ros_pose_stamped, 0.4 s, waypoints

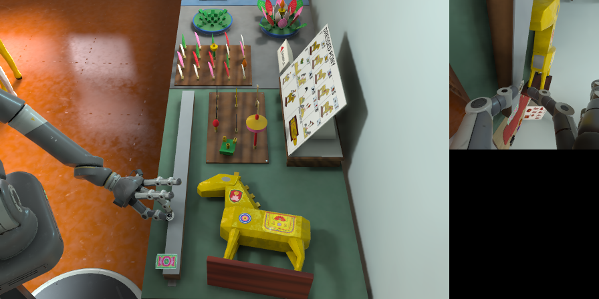R 454 26 70, 56 -73 -38, 41 -16 90, 17, tips 0 -23 177, 30 125 157, 0 17 178, -30 124 157. Base. Camera 279 -698 1266, 31 55 -78, 87 -50 -1
pose: {position: {x: 0.4541, y: 0.0260, z: 0.0702}, orientation: {x: 0.752, y: 0.355, z: 0.119, w: 0.542}}
gripper: {position: 0.0166}
thumb: {thumb_x: 0.0000, thumb_y: -0.0234, thumb_z: 0.1769}
index: {index_x: 0.0303, index_y: 0.1246, index_z: 0.1568}
middle: {middle_x: 0.0000, middle_y: 0.0165, middle_z: 0.1779}
ring: {ring_x: -0.0303, ring_y: 0.1244, ring_z: 0.1571}
base: {forward: 0.0000, left: 0.0000, turn_left: 0.000}

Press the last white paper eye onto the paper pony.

pose: {position: {x: 0.4838, y: 0.0305, z: 0.1389}, orientation: {x: 0.731, y: 0.425, z: 0.099, w: 0.524}}
gripper: {position: 0.0103}
thumb: {thumb_x: 0.0000, thumb_y: -0.0168, thumb_z: 0.1753}
index: {index_x: 0.0303, index_y: 0.1252, index_z: 0.1573}
middle: {middle_x: 0.0000, middle_y: 0.0169, middle_z: 0.1787}
base: {forward: 0.0001, left: 0.0000, turn_left: 0.000}
